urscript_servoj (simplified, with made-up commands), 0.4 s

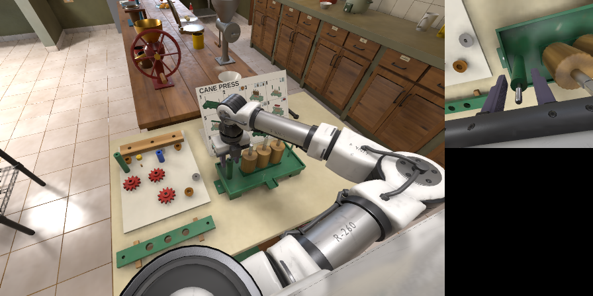R joints 89 96 -93 120 -87 84 31, 609 -205 148, 0 0 -100, 0 -100 0, 39. Torso joints 671. Base. Head -22 49. Camera 242 -29 680, 61 -25 -75, -37 -93 0
servoj([1.5509, 1.6690, -1.6293, 2.0931, -1.5166, 1.4700, 0.5335])
rq_move(165)
set_torso([0.671])
set_base([0.000, 0.000, 0.0000])
set_head([-0.3834, 0.8494])

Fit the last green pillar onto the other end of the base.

servoj([1.5540, 1.6899, -1.5954, 2.0924, -1.4815, 1.4893, 0.5301])
rq_move(161)
